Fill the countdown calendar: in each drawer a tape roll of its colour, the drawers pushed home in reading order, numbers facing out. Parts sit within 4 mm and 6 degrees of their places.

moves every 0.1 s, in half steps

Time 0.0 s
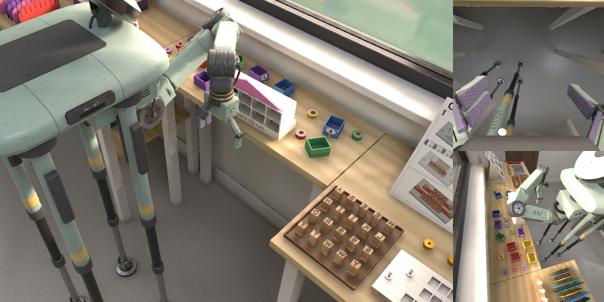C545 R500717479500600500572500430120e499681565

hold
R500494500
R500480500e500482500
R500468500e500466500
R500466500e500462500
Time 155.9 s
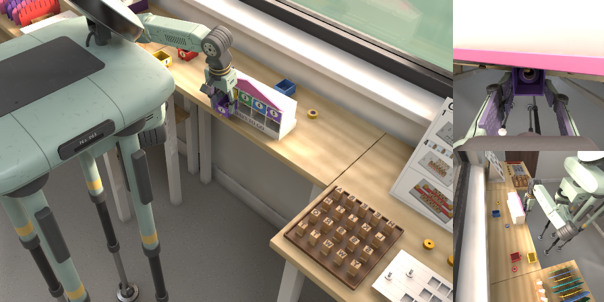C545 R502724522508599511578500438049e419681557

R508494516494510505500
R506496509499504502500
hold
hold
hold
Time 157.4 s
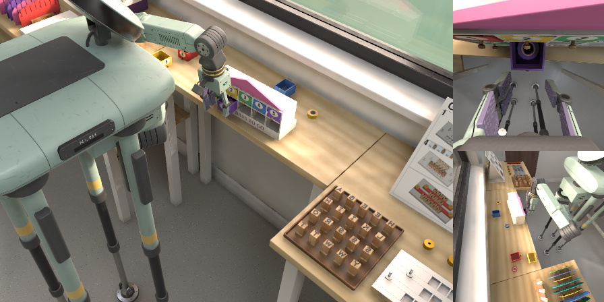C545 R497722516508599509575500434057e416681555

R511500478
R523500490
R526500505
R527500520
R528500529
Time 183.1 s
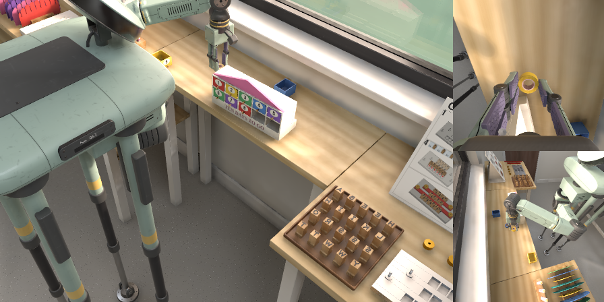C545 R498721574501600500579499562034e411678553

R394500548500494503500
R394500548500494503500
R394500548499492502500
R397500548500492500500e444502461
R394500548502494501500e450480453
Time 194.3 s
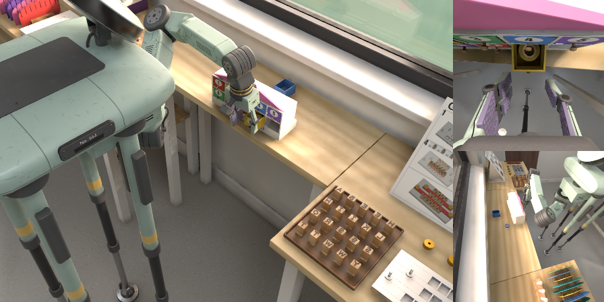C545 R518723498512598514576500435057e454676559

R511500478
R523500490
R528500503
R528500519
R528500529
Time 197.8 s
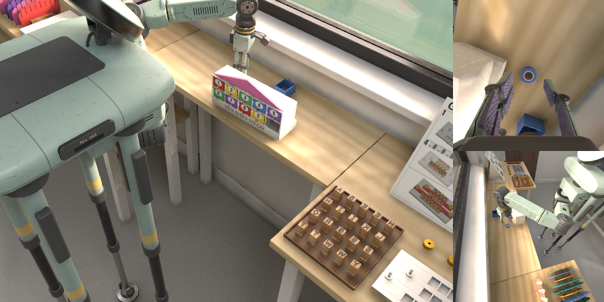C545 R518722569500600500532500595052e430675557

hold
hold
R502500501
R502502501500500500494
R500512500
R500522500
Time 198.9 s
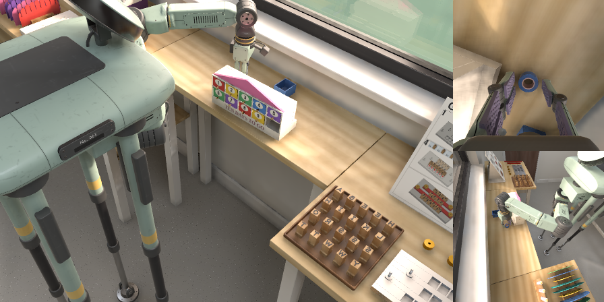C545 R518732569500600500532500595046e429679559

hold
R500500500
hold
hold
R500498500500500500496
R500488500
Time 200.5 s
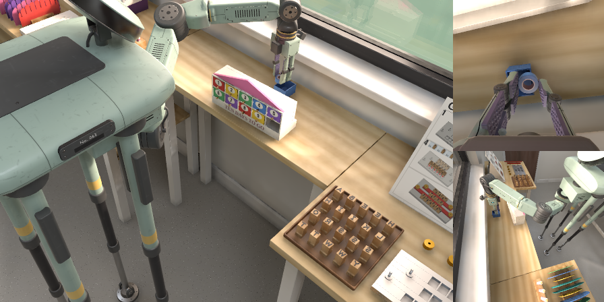C545 R552721559500600500436500577034e461673557

R534500491501470498500
R514498495500486500500
R503500500
hold
hold
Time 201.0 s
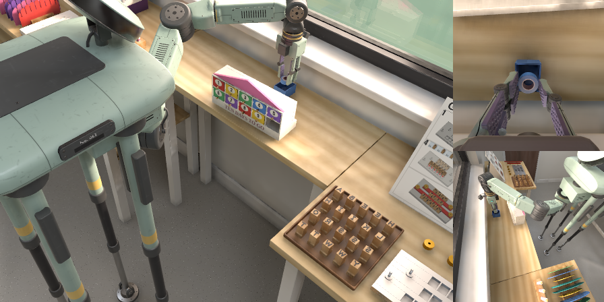C545 R555721558499600500429500570034e466672555

R500504500
R500510500500502497500
R500518500
R499522502
R499518502
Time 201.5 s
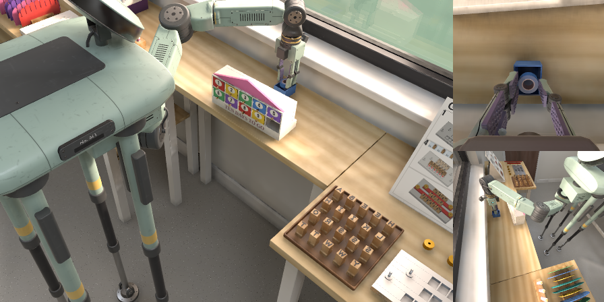C545 R555725558501600500429501571034e465674556

R500512500
R500506500
R500504500500500500524
hold
hold
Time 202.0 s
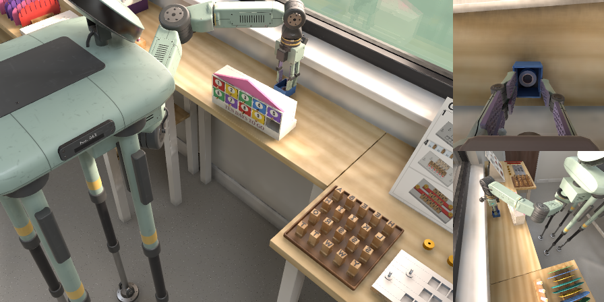C545 R555726558501600500429501571044e464675557

hold
hold
hold
R502500501499500502504
R506500505
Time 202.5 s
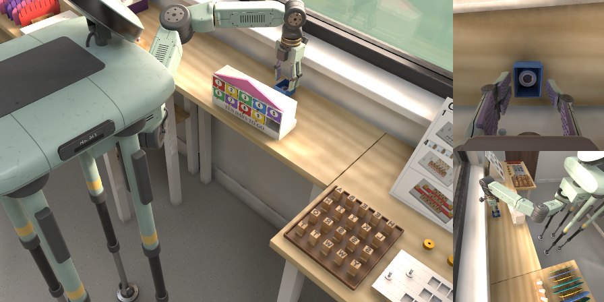C545 R555726559500600499429501571059e465675557

R511504508498500503500
R513512512496500505500
R515520514496500505500
R510520510498500503500
R506518505499500502483
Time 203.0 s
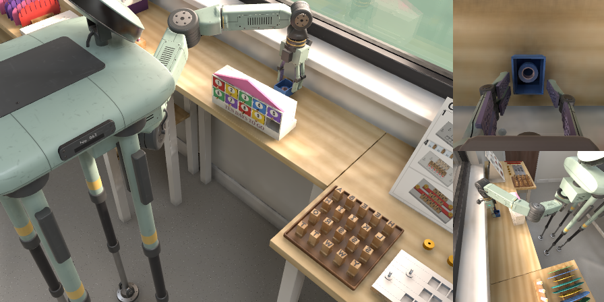C545 R558730562496600496429500571062e470677556

hold
hold
hold
hold
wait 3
R500498500
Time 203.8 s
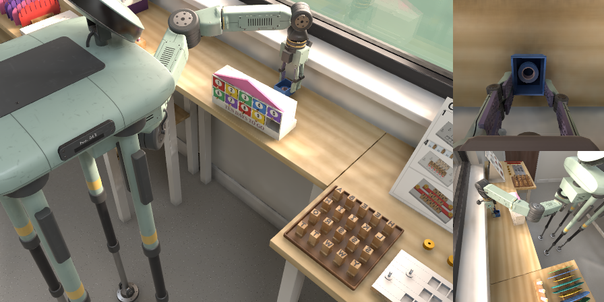C545 R558731562497600496429500571049e471678556

R500488500
R498476499500502500500
R495454494500508500500
R490436487500518500500
R478428473499534502500
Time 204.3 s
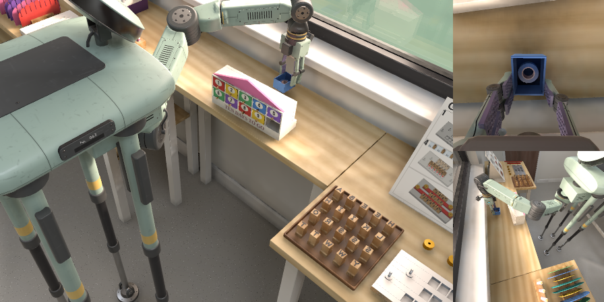C545 R557721560497600497434500576049e470674555

R465428456499552502500
R458428443499570502500
R453432432499582502500
R453438430500586503500
R454442425500590503500
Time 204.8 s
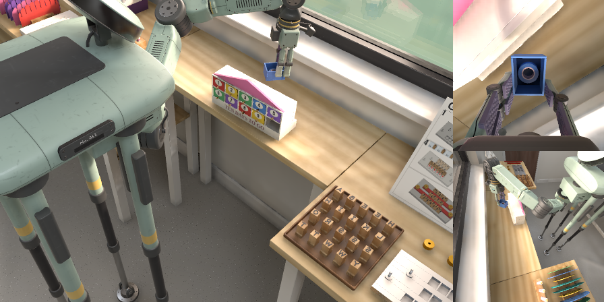C545 R546702545495600500494499600049e463666553

R456446419498594503500
R458454416498594503500
R460460413500598503500
R463468412500598503500e511500498
R467480410500598503500e514498495
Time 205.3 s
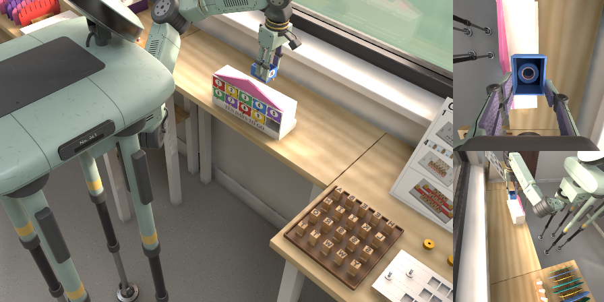C545 R535690524496600506570499571049e462665553

R471492408500598503500e521502496
R475508406500598503500e533514500
R480526410499594502500e526508499
R486548419499582502500e523514502
R488564429500570500500e534534508
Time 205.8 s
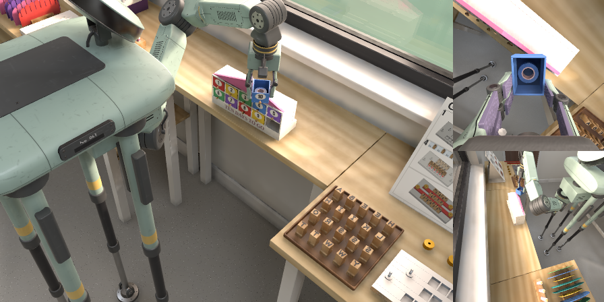C545 R528694497502600509598500482049e468667552

R492584444500556500500e533546512
R497592460499540502500e508522509
R499592474500530500500e500516507
R504580485504520495500
R510560497508514493500
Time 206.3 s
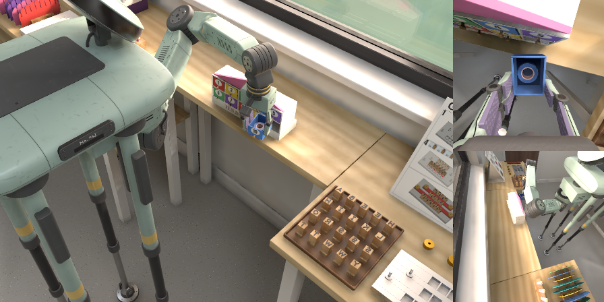C545 R527717487506599510585500447049e473674554

R512538507510508493500
R512518511510504493500
R508506509508500493500
R505502506
hold
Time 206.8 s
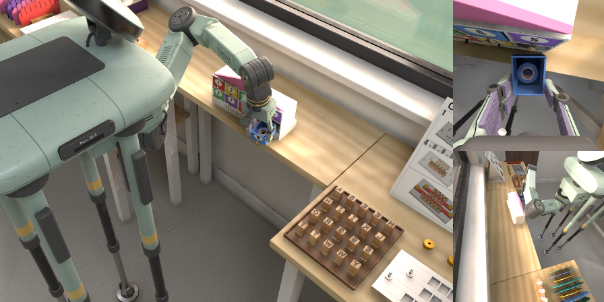C545 R529723489512598517583499444049e473675554

hold
hold
R503500500502502501500
R506502499
R509504502
R511506506
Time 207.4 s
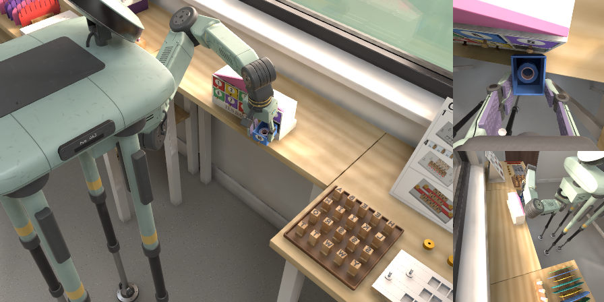C545 R531723490511598517583500444049e474675554

R512506507
R511506508500502500500
R508500513495506504500
R508494519491512506500
R512492524488516509500
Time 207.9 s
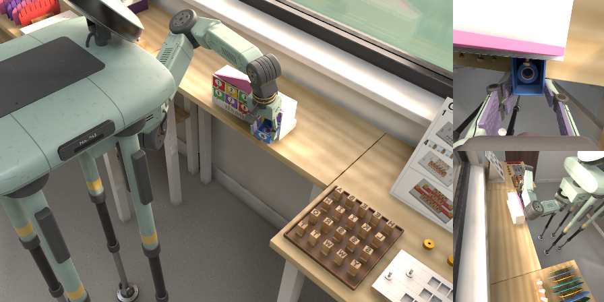C545 R533724492510598515581500441049e473679556

R512490524488514509500e484510508
R508494516492508507500e480488503
R503496510498504503500e487482498
Re490488500
hold
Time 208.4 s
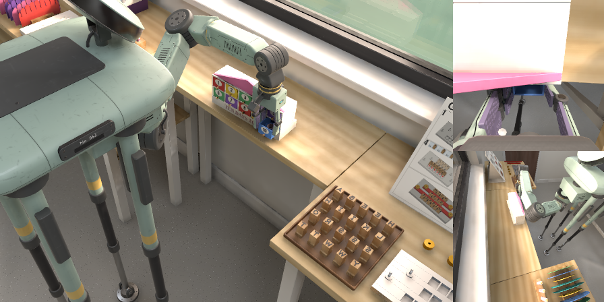C545 R535723497505600506575501434049e470678556

hold
R500500500501500498510
R500500500500500500508
hold
R500500500
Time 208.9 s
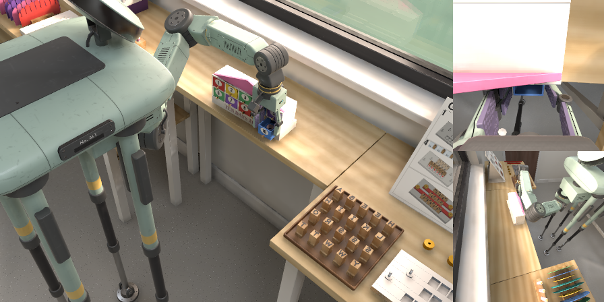C545 R535723497505600507575500434057e470678556

R495500494501500498500
R484500481
R473500470502500497500
R466498462502498497500
R476498462502498497500
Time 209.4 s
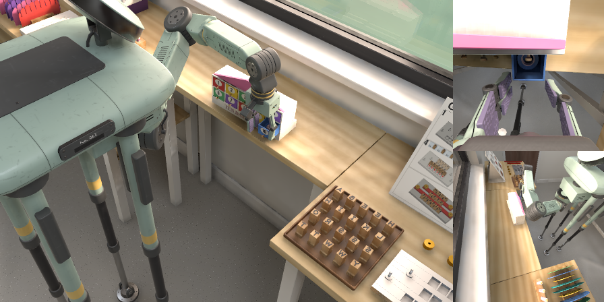C545 R530722491507599508575500434057e470675556

R494500468
R511500478501500498500
R522500491
R526500505
R530500520
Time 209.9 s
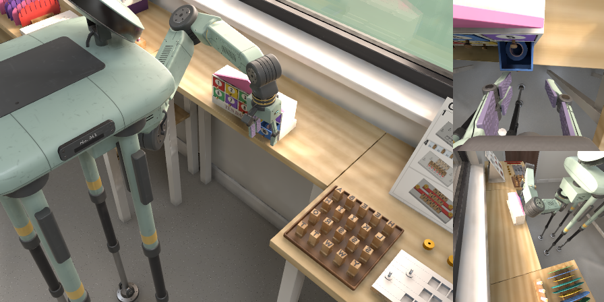C545 R533722486509599510576500434057e475673553

R530500530
R526500532
R521500526
R517500520500500500500
R509500512
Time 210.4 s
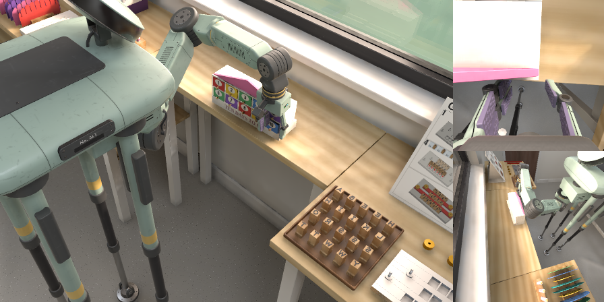C545 R539722493508599509576500434057e474675554

hold
R500500500
hold
hold
R493498492
R482494484500500500533
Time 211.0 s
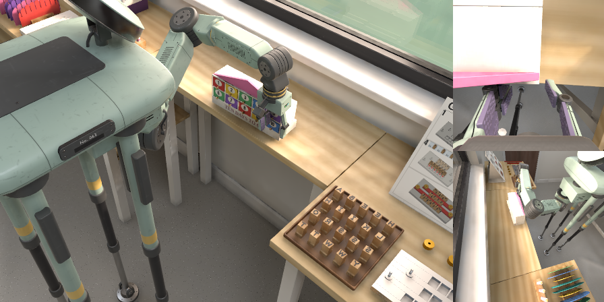C545 R539722494509599509576500435057e474675554

R464482481
R448470483
R440458493
R442452501
R458462503
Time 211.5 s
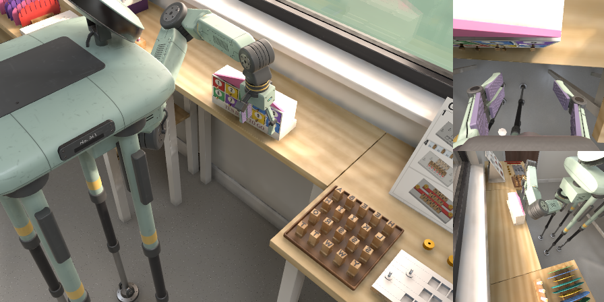C545 R526713490509599509576499435087e466671555

R473474502
R488488503
hold
hold
hold
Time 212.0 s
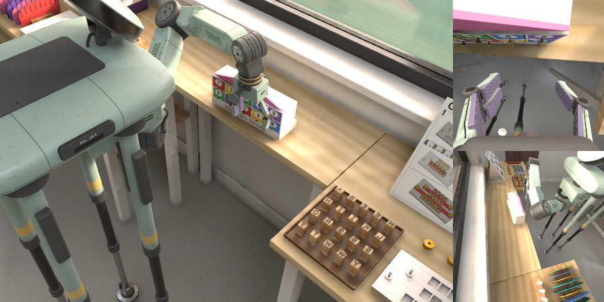C545 R522710491509599509576500434090e464671555

hold
hold
hold
hold
hold
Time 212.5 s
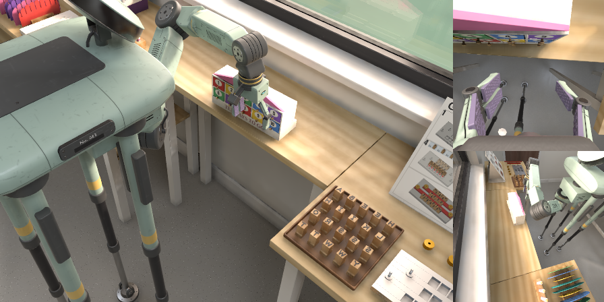C545 R522710491509599509576500434090e464671555

hold
hold
hold
hold
hold
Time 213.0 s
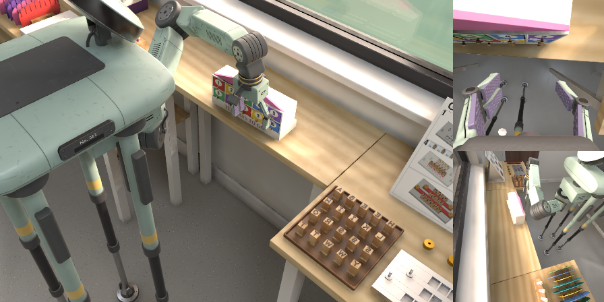C545 R522710491509599509576500434090e464671555

done
